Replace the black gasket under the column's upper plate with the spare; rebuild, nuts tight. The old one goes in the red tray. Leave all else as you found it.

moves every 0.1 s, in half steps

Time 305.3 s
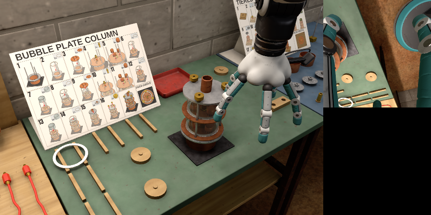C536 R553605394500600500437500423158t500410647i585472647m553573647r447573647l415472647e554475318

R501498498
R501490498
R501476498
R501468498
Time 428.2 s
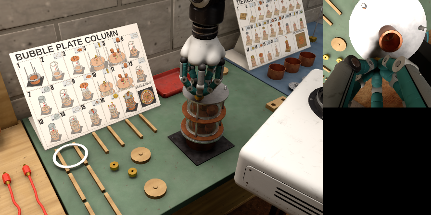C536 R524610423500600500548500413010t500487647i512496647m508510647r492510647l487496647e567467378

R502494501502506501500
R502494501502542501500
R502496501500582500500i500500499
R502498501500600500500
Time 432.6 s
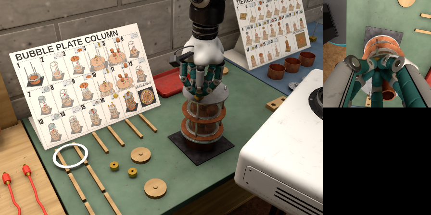C536 R524610423500600501508499600009t500487647i513496647m507510647r493510647l488495647e567467377

R501510503498394499500
R501510503498394499500i499501499l499503500
R501510503500394500500r500501500
R502510501500394500500r500500501
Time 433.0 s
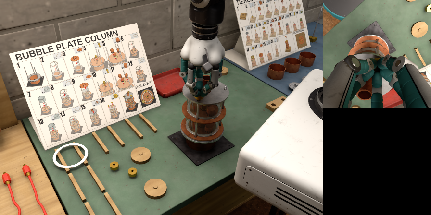C536 R524610423500600501435500576010t500487647i513496647m508510646r492511646l488495646e567467377

R502510501500394500500m500501501l498503501
R502510501500394500500
R502510501498394499500i498501499l498504501
R502510501498394499500
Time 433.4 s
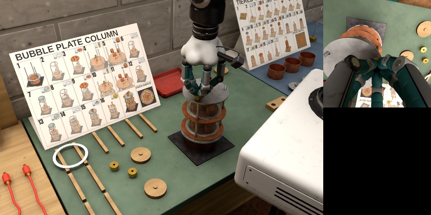C536 R524610423500600501402500518010t500487647i513495647m508510646r492510647l489495647e567467377

R502510501498394499500
R502510501498394499500
R500510500498394499500l497505501
R500510500500394500500i497502498m500502501
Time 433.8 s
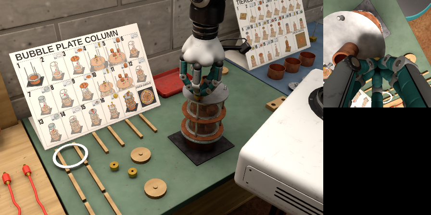C536 R524610423500600500417500444010t500487647i513496647m508510647r493510647l489495647e567467378

R502510501500394500500
R502510501501394498500
R503510499501394498500i496502498r500501500l496504501
R503510499500394500500l498501500
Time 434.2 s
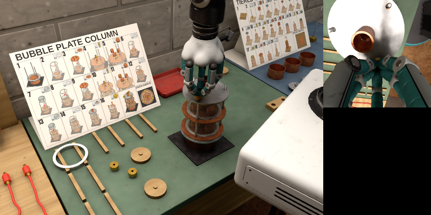C536 R524610423500600501481501402010t500487647i514496647m508510647r492510647l488497647e567467377

R503510499498420499500l499500500
R502510501501462498500i495501497l499500500
Rl500499500
R503508499500498500500
